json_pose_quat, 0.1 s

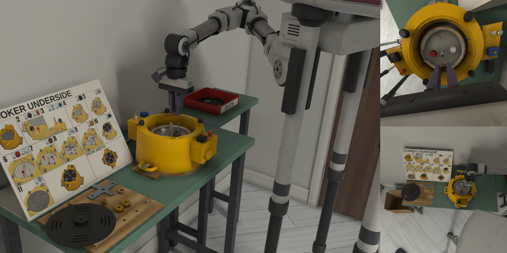R 526 229 935, 0 0 -100, 96 27 0, 15. Base. Camera -462 1044 1447, 68 -61 -41, -65 -76 4
{"arm": {"position": [0.526, 0.229, 0.935], "rotation": [0.002, -0.602, -0.798, 0.000], "gripper": 0.015}, "base": [0.000, 0.000, 0.000]}

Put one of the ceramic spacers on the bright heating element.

{"arm": {"position": [0.533, 0.208, 0.926], "rotation": [0.002, -0.602, -0.798, 0.003], "gripper": 0.000}}
